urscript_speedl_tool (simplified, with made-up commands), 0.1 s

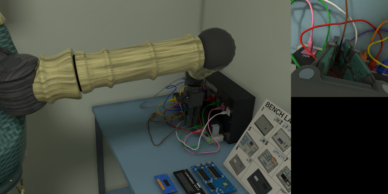R 210 798 1362, 0 100 0, -35 0 94, 12. Base. Camera 862, 1 45 89, 100 -2 0

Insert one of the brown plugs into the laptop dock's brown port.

speedl(in_tool([0.003, 0.000, -0.006, 0.00, 0.00, 0.00]), a=5)
rq_move(205)
set_base([0.000, 0.000, 0.00])
